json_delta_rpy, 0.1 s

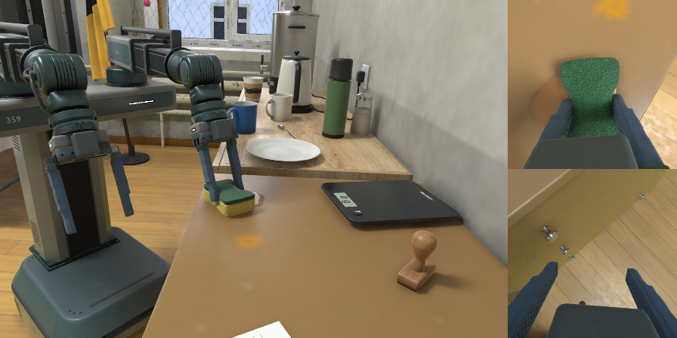R 667 -248 27, 45 -6 -89, -13 -99 0, 80. L 735 -29 24, 42 -10 -90, -23 -97 0, 45. Camera 1181 -469 320, -61 70 -37, 75 66 4

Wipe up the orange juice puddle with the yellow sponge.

{"left": {"position": {"x": -0.8, "y": 10.6, "z": 0.0}, "grip": 0.54}}
